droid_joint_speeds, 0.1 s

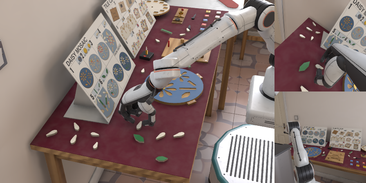R joints -49 34 73 -49 70 52, 579 484 17, -12 1 -99, 98 -17 -12, 16, tips 24 40 154, 24 94 157, 9 62 105, -14 57 94, -31 56 85. Torso joints 321. Base. Camera 241 1462 969, 26 -75 -61, -95 -31 -3

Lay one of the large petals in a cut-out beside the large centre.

[0.00, 0.00, 0.00, 0.00, 0.00, 0.00, 0.88, 0.000, 0.000, 0.000, 0.000, 0.000, 0.000, 0.000, 0.000, 0.000, 0.000, 0.000, 0.000, 0.000, 0.000, 0.000, 0.000, 0.000, 0.000, 0.00]
